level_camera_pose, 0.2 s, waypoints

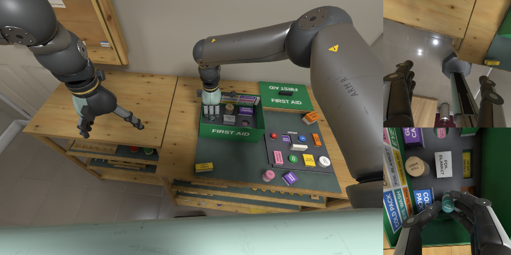R 97 607 488, 15 99 -2, -13 0 -99, 21, tips 0 -18 145, 23 13 145, 0 20 147, -23 12 146. L -225 408 272, 0 100 0, 100 0 5, 126, tips 0 76 145, 23 -74 147, 0 -74 147, -23 -74 147. Base. Camera 1549, 0 84 55, 100 0 0
R524652372515599498487500401021t500500500i500500500m500500500r500500500 L444602318500600500600500505126t500500500i500500500m500500500r500500500 B500500500

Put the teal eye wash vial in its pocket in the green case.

R524652372515599498487500401006t500505498i500500501m500491497
